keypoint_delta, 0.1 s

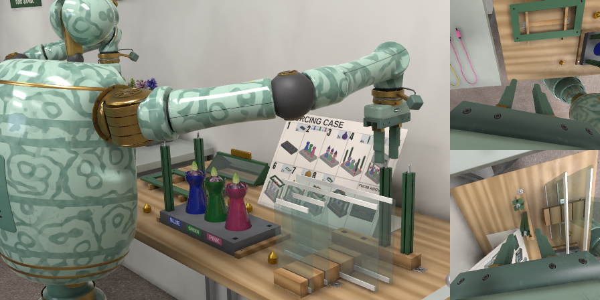R 348 351 1272, 0 100 0, -77 0 -63, 42. L -372 283 1843, 0 100 0, 36 0 -93, 34. Base. Camera 600, -1 24 97, 100 5 0

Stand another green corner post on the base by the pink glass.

R499529500 L500500500 B500500500
